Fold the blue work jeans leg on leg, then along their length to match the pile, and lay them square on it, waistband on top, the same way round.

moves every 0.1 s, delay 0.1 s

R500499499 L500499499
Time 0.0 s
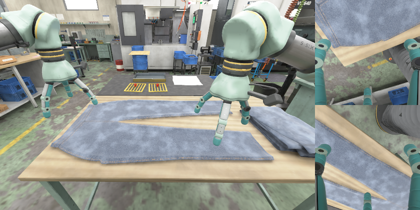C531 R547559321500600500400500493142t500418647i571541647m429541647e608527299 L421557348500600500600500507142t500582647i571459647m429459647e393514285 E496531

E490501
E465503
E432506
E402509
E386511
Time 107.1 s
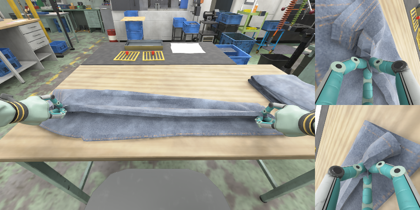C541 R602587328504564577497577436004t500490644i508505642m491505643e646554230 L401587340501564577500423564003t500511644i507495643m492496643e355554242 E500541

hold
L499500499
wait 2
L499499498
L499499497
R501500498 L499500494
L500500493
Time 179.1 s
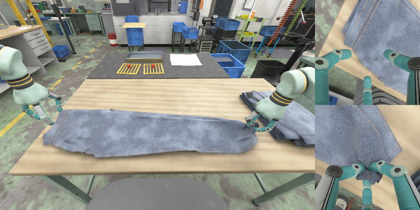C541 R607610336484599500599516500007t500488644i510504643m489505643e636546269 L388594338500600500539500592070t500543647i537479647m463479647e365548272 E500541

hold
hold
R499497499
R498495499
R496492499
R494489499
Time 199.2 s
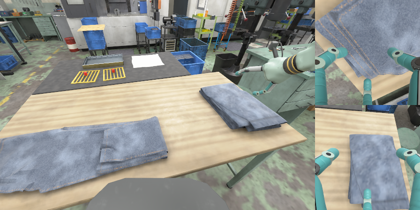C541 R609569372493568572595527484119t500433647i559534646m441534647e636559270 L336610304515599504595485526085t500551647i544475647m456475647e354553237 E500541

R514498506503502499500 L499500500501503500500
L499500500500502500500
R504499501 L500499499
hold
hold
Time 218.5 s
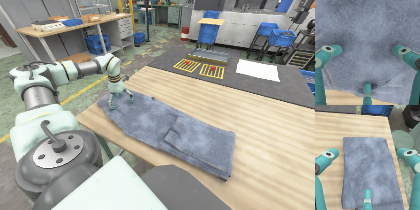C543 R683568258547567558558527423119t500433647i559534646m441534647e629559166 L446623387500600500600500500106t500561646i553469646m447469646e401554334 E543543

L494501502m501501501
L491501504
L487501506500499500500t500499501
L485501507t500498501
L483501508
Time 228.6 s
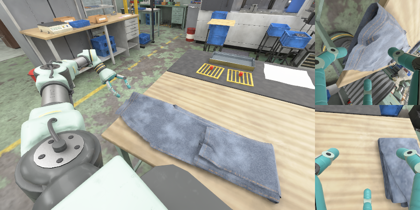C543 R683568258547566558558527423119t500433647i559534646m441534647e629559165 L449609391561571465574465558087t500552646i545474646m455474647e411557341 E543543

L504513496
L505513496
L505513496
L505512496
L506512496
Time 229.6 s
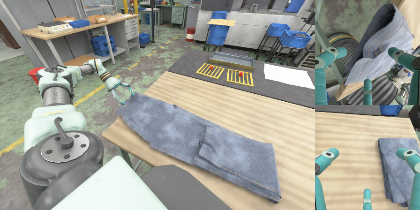C543 R683568258547566558558527423119t500433647i559534646m441534647e629559165 L454621388562571465573465559087t500552646i545474646m455474647e411560341 E543543

L510507493
L509504493
L508502494
L506501496
L505500497
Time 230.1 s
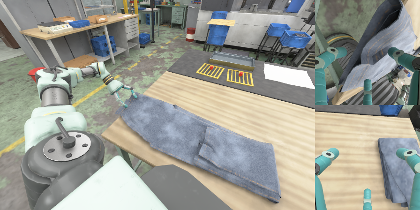C543 R683568258547566558558527423119t500433647i559534646m441534647e629559165 L458624386562571465573465559087t500552646i545474646m455474647e410560340 E543543

hold
hold
L500499498
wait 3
L501499498
L503500498
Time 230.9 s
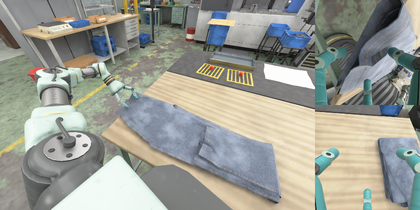C543 R683568258547566558558527423119t500433647i559534646m441534647e629559165 L459624386562571465573465559087t500552646i545474646m455474647e410560340 E543543

L505501496
L506501495
L507500494
L508499494
L509499495
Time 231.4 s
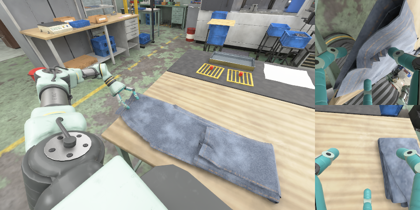C543 R683568258547566558558527423119t500433647i559534646m441534647e629559165 L460625384562571465573465559087t500552646i545474646m455474647e409560340 E543543

L509499494
L507499495
L505498496t500499500i499500500m501500500
L502498498t500495500i493504500m507504500
L500498499t500496500i497502500m503502500
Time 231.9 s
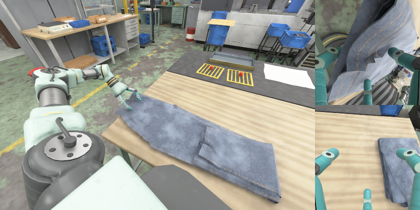C543 R683568258547566558558527423119t500433647i559534646m441534647e629559165 L464625383562571465573465559087t500551646i545474646m455474647e408559339 E543543

L499498500t500494500i493504500m507504500
L498498500t500486498i484509497m516509497
L498498500t500498500i497502500m503502500
L497498500t500490499i488507498m512507498
L497498500t500484497i483510495m517510495
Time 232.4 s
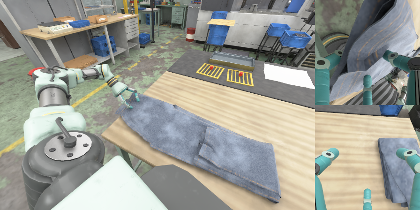C543 R683568258547566558558527423119t500433647i559534646m441534647e629559165 L463625383562571465573465559061t500541646i533481646m467481646e408559339 E543543

L497498500t500486497i485509496m515508496
L498498500t500492499i492504499m508504499
L499498500t500500501i498501501m499500502
L499498500t500503502i502499502m495497503
L499498500t500505502i506497502m492496503
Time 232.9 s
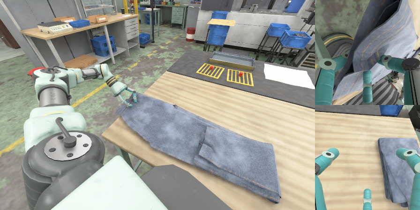C543 R683568258547566558558527423119t500433647i559534646m441534647e630559165 L462625384562571465573465559033t500527644i521488644m481489644e409560339 E543543

L498498500t500507502i508495502m491494502
L497498500t500503502i505497502m495497502
L497498500t500501501
L497498500t500497500i498501500m502501500
L497498500t500490497i488507496m512507496
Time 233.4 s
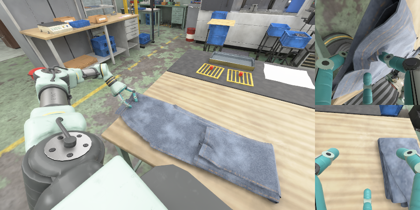C543 R683568258547566558558527423119t500433647i559534646m441534647e629559165 L462624384562571465573465559049t500533647i528484647m472484647e409560340 E543543

L498498500t500481493i477513490m523513489
L498498500t500474488i470518482m531518482
L498498500t500480491i476514486
L497498500t500488495i485508492m515508492
L496499501t500489496i486507493m514506493
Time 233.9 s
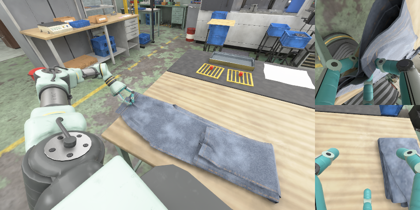C543 R683568258547566558558527423119t500433647i559534646m441534647e629559165 L461624384562571465573465558007t500514641i510496639m490496639e409560340 E543543

L496499501t500488495i485507492m515507492
L496499501t500486494i482508490m517508490
L496499501t500485493i481509489m518508489
L496499501t500484492i480510488m519509488
L496499501t500483491i479511486m521510486
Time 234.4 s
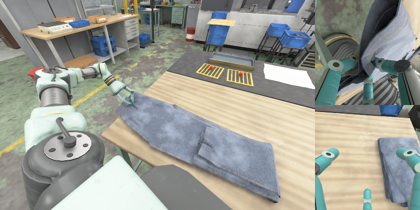C543 R683568258547566558558527423119t500433647i559534646m441534647e629559165 L460624385562570465573465559007t500513643i510496642m490496641e409560340 E543543

L495500501t500482490i478511485m522511485
Li477511484
L496500501
Lt500482490m523511484
hold
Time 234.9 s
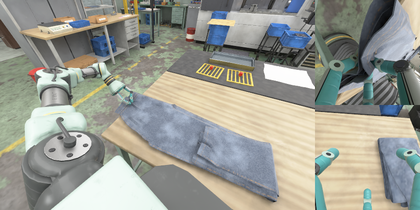C543 R683568258547566558558527423119t500433647i559534646m441534647e629559165 L459624386562570465573465559006t500513643i510496643m491497642e410560340 E543543

hold
Lt500481489i476512483
hold
Lm523512483
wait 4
L498499499
L498497499501500501500
L499495499
L499493498
L500490498502500501500
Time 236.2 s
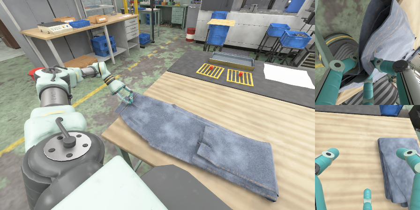C543 R683568258547566558558527423119t500433647i559534646m441534647e629559165 L459622385562571466573465558006t500512644i510496643m491497643e409559340 E543543

L501486497
L502483497502499502500
L504480496502499502500
L505477496503499502500t500481489
L507475495503499502500
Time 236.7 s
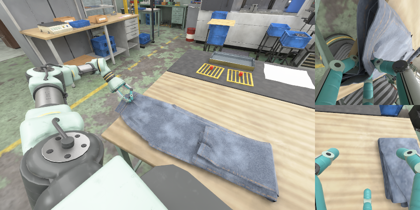C543 R683568258547566558558527423119t500433647i559534646m441534647e629559165 L461616384560573468573465558005t500512644i510496643m491497643e406556337 E543543

L509473494504499503500i475512482m523512483
L511471492504499503500
L514469490505500504500
L517468489505500505500
L520467487506499505500
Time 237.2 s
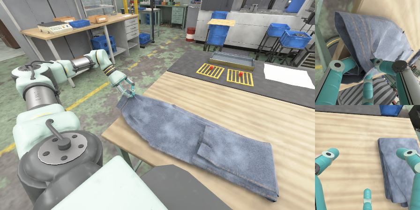C543 R683568258547566558558527423119t500433647i559534646m441534647e629559165 L466605382557578473575465556005t500511644i510496643m491496643e402553334 E543543

L522468486506499505500
L523468486506499505500
L523469486505499505500m524512483
L523469486505499505500
L523470486505499505500
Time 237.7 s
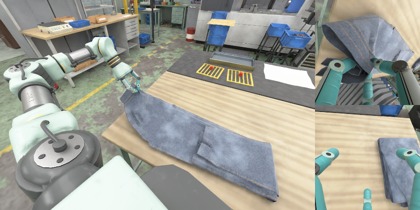C543 R683568258547566558558527423119t500433647i559534646m441534647e629559165 L475593377551584481577466555005t500511644i511496643m492496643e401551333 E543543

L523471485506499505500t500481488m524513482
L524471485505499505500
L525472485505499505500
L525472485505499505500
L525473484506500505500
